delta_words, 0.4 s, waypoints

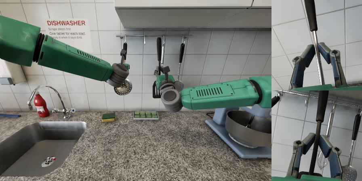R 130 80 554, -6 -45 89, 100 0 7, 9. L -70 70 611, 2 -6 100, 100 -1 -2, 9. Base. Head 0 20. Camera 474, 0 35 94, 100 0 0

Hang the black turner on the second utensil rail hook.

R right 0 tipaway 0 close 9 L left 1 down 27 away 42 tipaway 16 cw 3 tipright 1 close 9 B500500500
